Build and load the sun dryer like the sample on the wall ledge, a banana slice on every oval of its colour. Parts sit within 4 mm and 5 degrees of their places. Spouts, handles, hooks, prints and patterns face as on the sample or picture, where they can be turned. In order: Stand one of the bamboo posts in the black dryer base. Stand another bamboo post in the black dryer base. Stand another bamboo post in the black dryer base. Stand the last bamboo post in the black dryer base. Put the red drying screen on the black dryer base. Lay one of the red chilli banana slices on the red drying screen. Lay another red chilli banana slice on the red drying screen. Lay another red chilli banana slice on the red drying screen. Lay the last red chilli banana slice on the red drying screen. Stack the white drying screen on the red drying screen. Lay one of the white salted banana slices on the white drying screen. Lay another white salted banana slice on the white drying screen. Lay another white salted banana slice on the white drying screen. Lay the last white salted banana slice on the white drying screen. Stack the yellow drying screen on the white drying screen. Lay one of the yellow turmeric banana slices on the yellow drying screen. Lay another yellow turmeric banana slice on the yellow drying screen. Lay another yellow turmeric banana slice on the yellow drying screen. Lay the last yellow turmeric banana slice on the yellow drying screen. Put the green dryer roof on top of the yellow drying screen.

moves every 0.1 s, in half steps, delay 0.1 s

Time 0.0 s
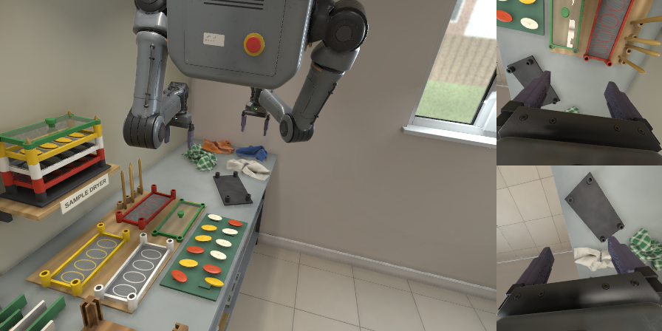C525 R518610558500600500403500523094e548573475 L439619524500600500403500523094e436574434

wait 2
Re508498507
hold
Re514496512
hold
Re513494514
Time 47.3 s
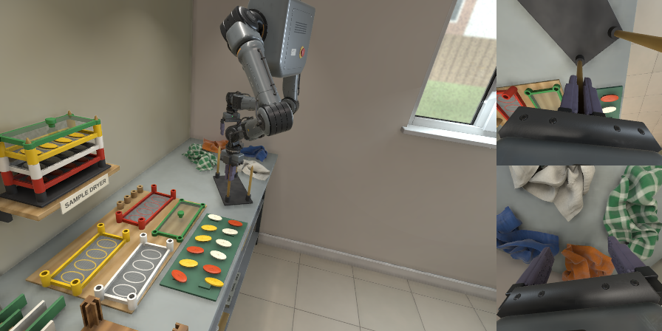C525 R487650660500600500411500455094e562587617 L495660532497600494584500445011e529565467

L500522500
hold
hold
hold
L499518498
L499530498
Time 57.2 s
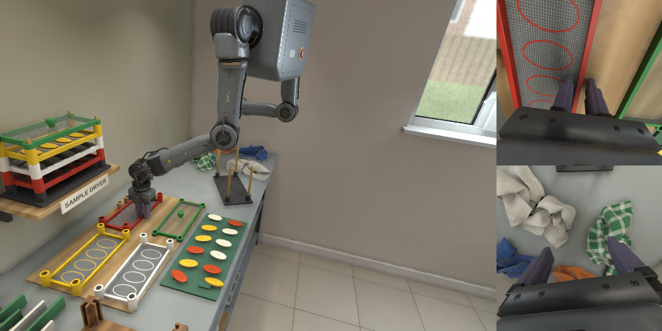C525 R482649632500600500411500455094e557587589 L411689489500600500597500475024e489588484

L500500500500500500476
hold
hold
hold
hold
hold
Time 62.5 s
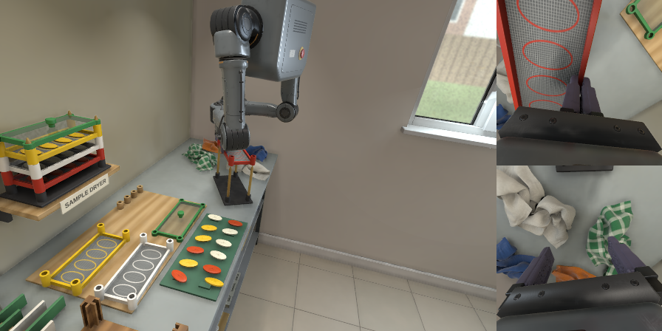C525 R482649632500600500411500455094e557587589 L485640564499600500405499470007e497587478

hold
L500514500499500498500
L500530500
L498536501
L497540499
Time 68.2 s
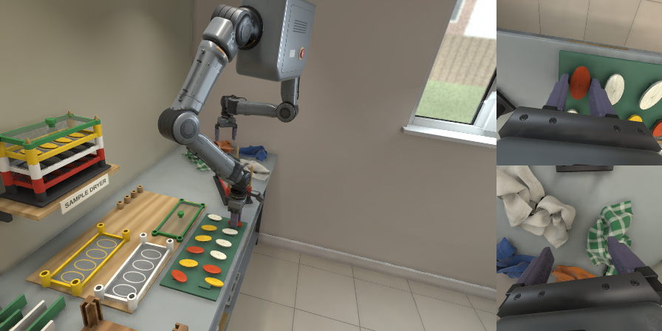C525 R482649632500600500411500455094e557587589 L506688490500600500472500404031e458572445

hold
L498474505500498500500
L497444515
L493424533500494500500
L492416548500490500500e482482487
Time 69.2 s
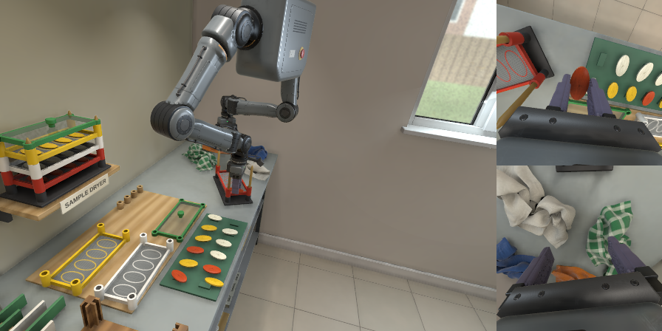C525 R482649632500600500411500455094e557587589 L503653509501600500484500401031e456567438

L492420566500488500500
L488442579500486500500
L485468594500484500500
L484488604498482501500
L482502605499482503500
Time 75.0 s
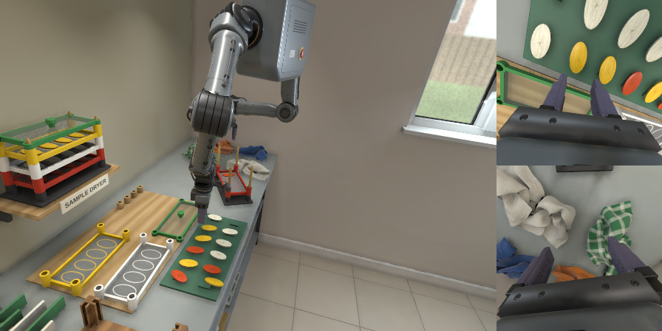C525 R482649632500600500411500455094e557587589 L473677467500600501499501400042e483551415

L497518397500508500500
L499518405498508501500
L497518420498506501500
L500518445500504500500
L498518467
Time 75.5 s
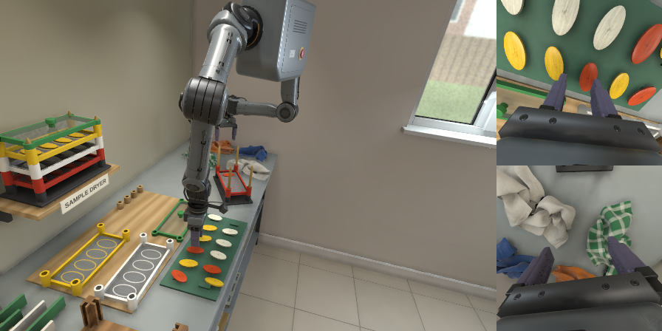C525 R482650632500600500411500455094e557587589 L472682447500600501493501400042e480544411

L500512487499502498500
hold
hold
hold
hold
L500500500
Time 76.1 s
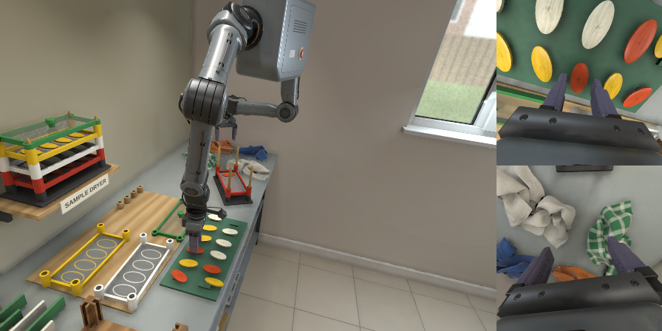C525 R482650632500600500411500455094e557587589 L472683445500600500492500400042e480545411

L500506500
L500520500498500501500
L500524500
L501520502
L500512500500500500488
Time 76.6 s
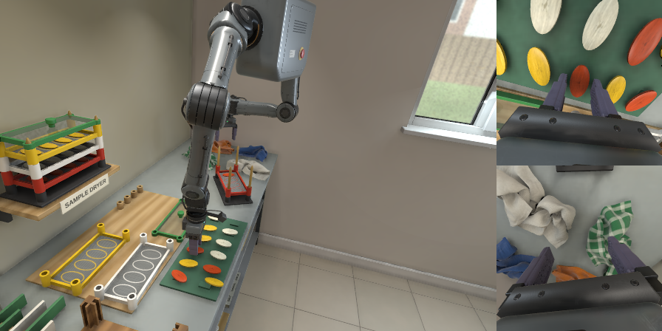C525 R482649632500600500411500455094e557587589 L472688445500600500492500400042e482548413

L500506500
hold
hold
hold
hold
hold
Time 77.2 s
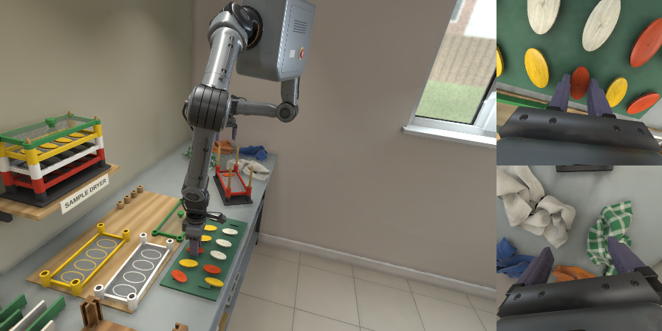C525 R482650632500600500411500455094e557587589 L472688445500600500492500400031e482549414

hold
L501478515500498500500
L502458538
L503460569500496500500e494492497
L504470596500492500500e503516510
L504476607500490500500e513532520
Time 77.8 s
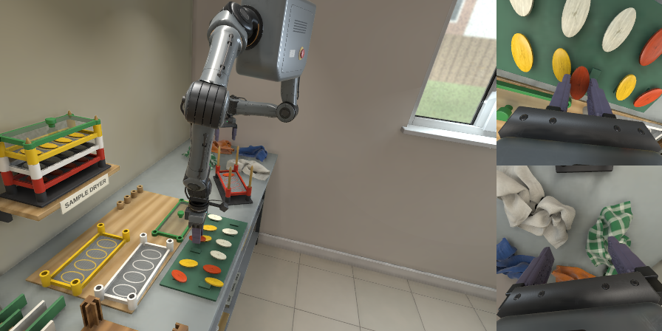C525 R482650632500600500411500455094e557587589 L473679462500600500497500400031e481548413

L505480606500490500500e519540526
L505480606500492500500
L504478607500492500500
L504478607500490500500
L503478606500490500500
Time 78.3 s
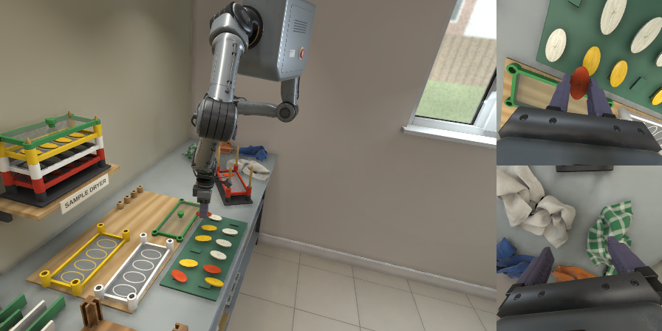C525 R482650632500600500411500455094e557587589 L474674489500600499505499400031e488560422

L503478606500492500500
L503478606500492500500
L505480606500490500500e507550562
L506484608500490500500
L506492608500492500500
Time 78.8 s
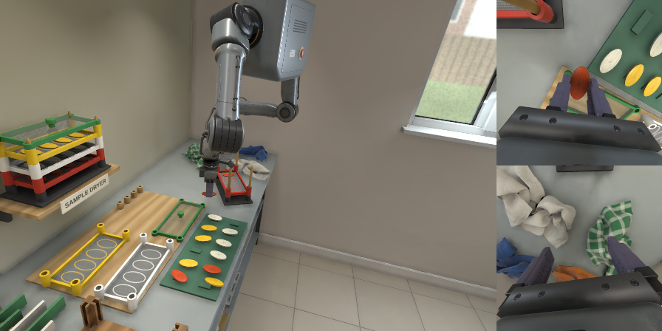C525 R482650632500600500411500455094e557587589 L475668518500600499514499401031e491574439

L509498609500492500500
L509504609500490500500
L510510606500490500500
L518512604500492500500
L528514601503494501500
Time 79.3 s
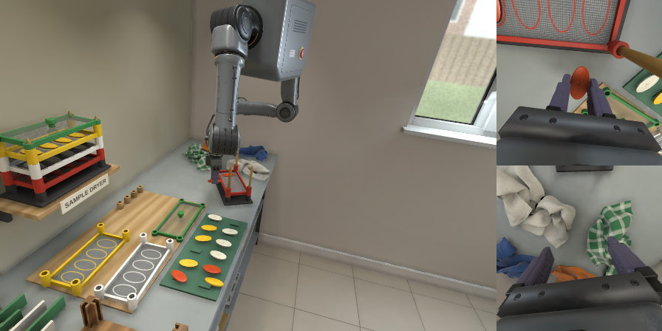C525 R482650632500600500411500455094e557587589 L478670548500600499522499402031e488585464

L544516594502492499500
L559518584500492500500
L565518569500492500500e501506572
L559518554500492500500
L540522533
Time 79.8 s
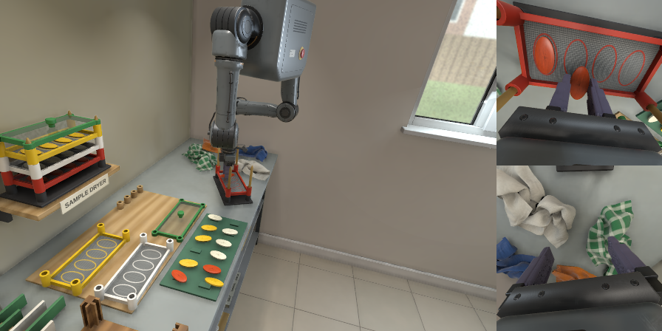C525 R482649632500600500411500455094e557587589 L494676571500600499530499405031e489588486

L525524516502498499500
L509516504
hold
hold
L500506500
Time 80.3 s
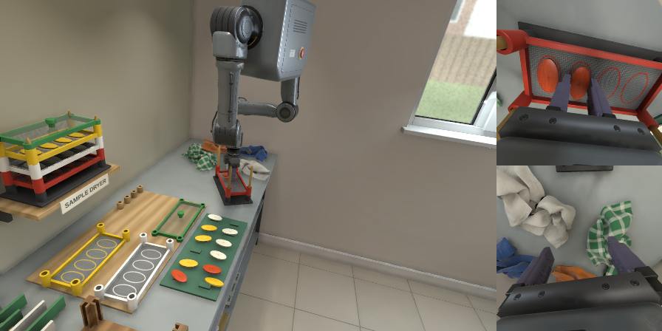C525 R482649632500600500411500455094e557587589 L496679572500600500530500405031e490588489

L500512500502500499500
L498512501
L499508498500500500506
L500504500
hold
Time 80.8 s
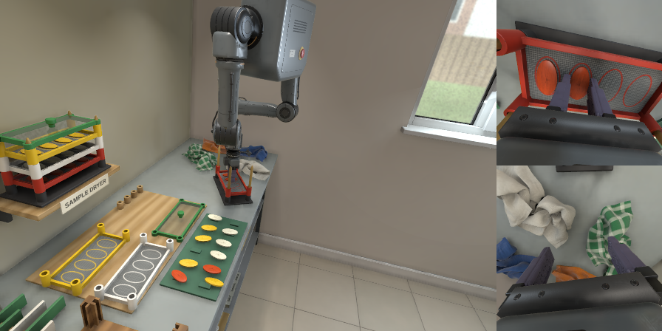C525 R482649632500600500411500455094e557587589 L496681572500600500530500405031e490588490

hold
hold
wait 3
L489478492
L473458480500502500500
L449462457500506500500
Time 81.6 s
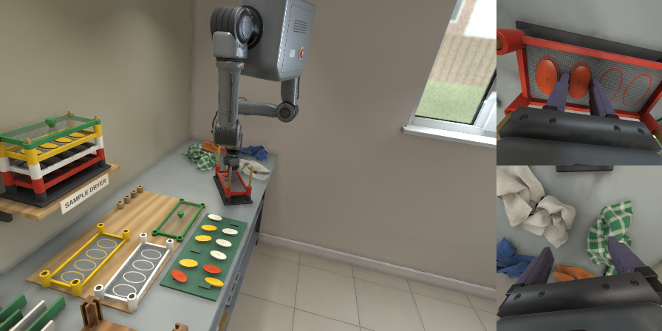C525 R482649632500600500411500455094e557587589 L494677571500600500530500405037e489588485

L436474437500510500500
L438480420500512500500
L453482409500512500500
L473484401500512500500e497480406
L489484397498512501505e498474403
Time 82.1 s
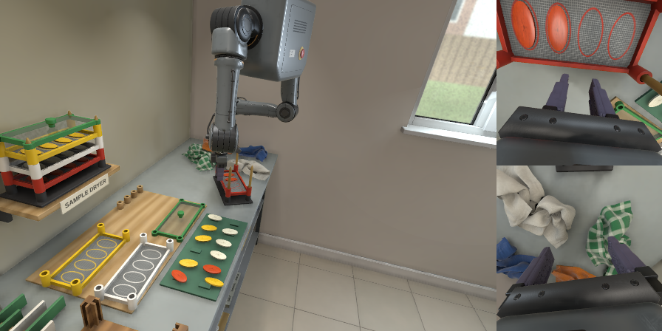C525 R482650632500600500411500455094e557587589 L480670548501600501519501402037e488585462

L497486394498510501500e503466405
L505492395500508500500
L506500397500510500500
L507504396500510500500
L510508397500510500500
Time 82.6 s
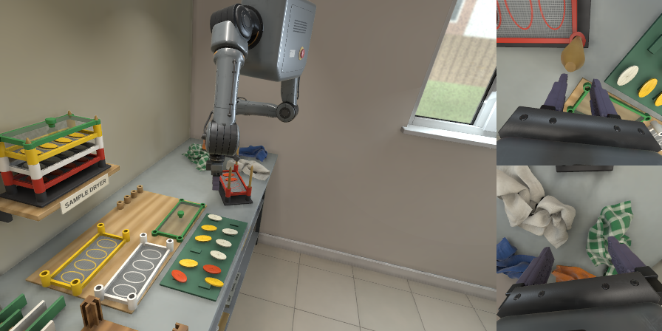C525 R482650632500600500411500455094e557587589 L480668522500600501511501401042e489574437

L509512395500512500500e474446430
L508514398500512500500
L510516397500512500500
L512516396500510500500
L509516395498508501500
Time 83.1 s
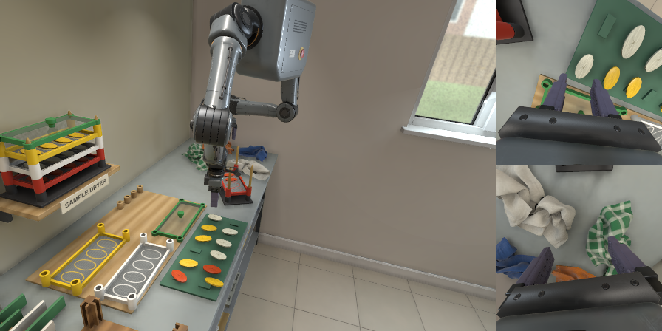C525 R482649632500600500411500455094e557587589 L483672493500600501500501400042e482558420

L509514395498510501500
L512514396500512500500
L512514396500512500500e474454473
L510516397500510500500
L508516398500510500500
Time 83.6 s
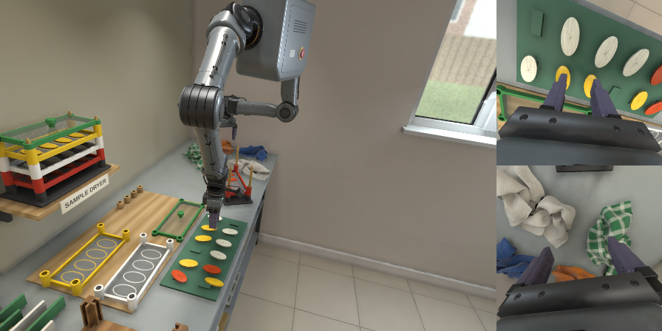C525 R482649632500600500411500455094e557587589 L486676464500600500490500401042e476545412

L509516395500512500500
L509514395500510500500
L511514399500510500500
L511514407500510500500
L508514423499510503500
